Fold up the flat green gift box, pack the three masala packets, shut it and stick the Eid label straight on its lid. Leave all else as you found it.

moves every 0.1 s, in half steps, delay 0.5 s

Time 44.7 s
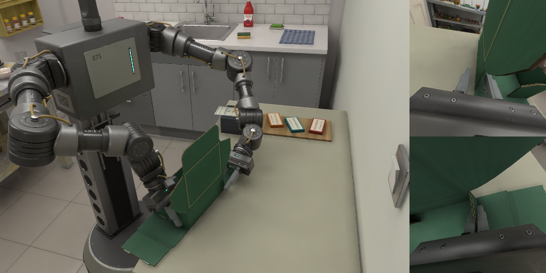C532 R477680414541587472443501418002e402594400 L506675446445535424419499558026e531615553

L502504496500500500495
hold
L504502498500500500497
hold
L504502496500498500497
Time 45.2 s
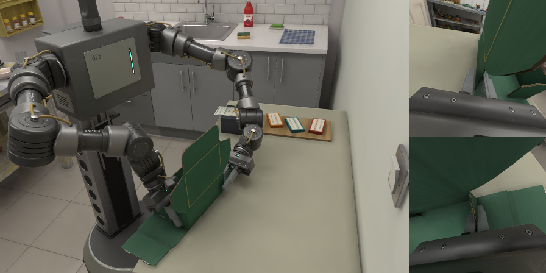C532 R477680414541587472443501418002e402594400 L506675446445535424419499558017e531615553

hold
hold
hold
hold
L506502498502500502524
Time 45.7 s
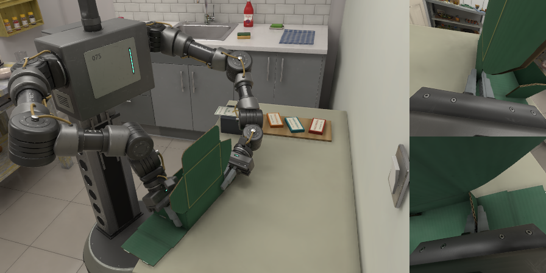C532 R477680413541587472442500418002e403594400 L506675446445535424419499559006e531615553

hold
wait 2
L500502496500498500500
R504518498494498494500
hold
hold
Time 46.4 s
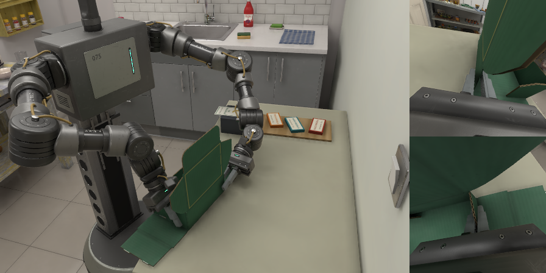C532 R477680413541587472443500418002e403594400 L507675446445535424419499559029e531615553

hold
L513502515502500500500
L523500533504500498500
L524494549504500496500e522468539
L517492559506500496500e524458545
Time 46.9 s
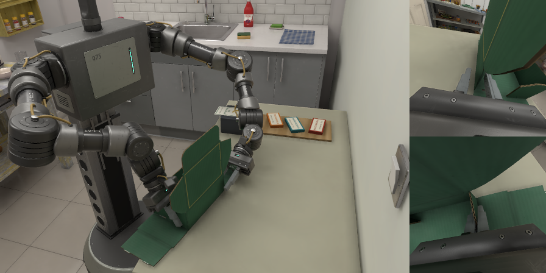C532 R477680413541587472443500418002e403594400 L506675446445535424419499558030e531615553

L509488568510500494500e526450555
L501484578514502493500
L494484586516502491500
L490486580514500491500e515456567
L492492548e508480546
